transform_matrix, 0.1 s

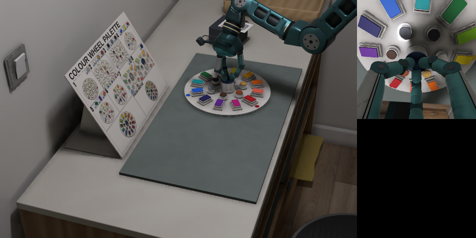R 533 -61 76, -1 0 -100, -41 -91 0, 10, tips 0 -13 151, 11 7 151, -12 7 152. Base. Camera 104 1583 1121, 28 -76 -58, -94 -33 -3
matrix: 0.911 -0.412 -0.008 0.533 -0.412 -0.911 0.003 -0.061 -0.008 0.001 -1.000 0.076; gripper: 0.010; thumb: 0.000 -0.013 0.151; index: 0.011 0.007 0.151; middle: -0.012 0.007 0.152
base: 0.000 0.000 0.000

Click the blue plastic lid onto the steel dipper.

matrix: 0.911 -0.412 -0.006 0.533 -0.412 -0.911 0.003 -0.061 -0.007 0.000 -1.000 0.078; gripper: 0.000; thumb: 0.000 -0.005 0.147; index: 0.001 0.001 0.146; middle: -0.001 0.001 0.146
